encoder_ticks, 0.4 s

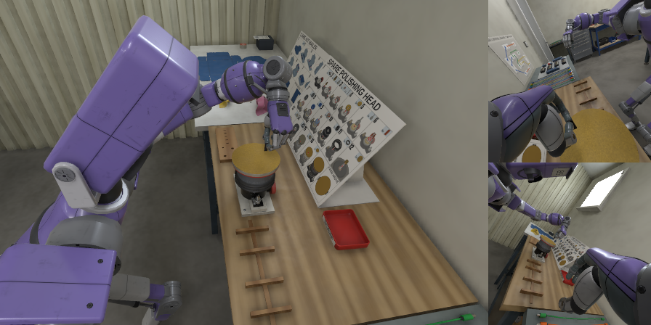R joints 99 105 -59 110 157 -65 -68, 383 -322 222, 21 43 -88, 37 80 48, 38, tips 15 20 124, 21 73 125, 4 73 125, -12 74 122. L joints 117 54 -58 83 120 -100 -39, 486 225 210, -20 -3 -98, -14 99 0, 0, tips 17 -38 106, 19 -52 108, 6 -44 64, -10 -42 57. Torso joints 366. Base. Camera 291 -399 703, 15 75 -65, 98 -17 3
3173,3241,1380,3297,3833,1312,1271,38,15,20,124,21,73,125,4,73,125,-12,74,122,3374,2658,1385,2993,3415,912,1607,0,17,-38,106,19,-52,108,6,-44,64,-10,-42,57,366,0,0,2048

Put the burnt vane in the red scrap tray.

3173,3241,1380,3296,3833,1312,1270,37,15,21,124,21,73,125,4,73,125,-12,74,122,3374,2658,1385,2993,3415,913,1608,0,18,-40,105,19,-48,106,6,-45,64,-10,-42,58,366,1,-3,2048
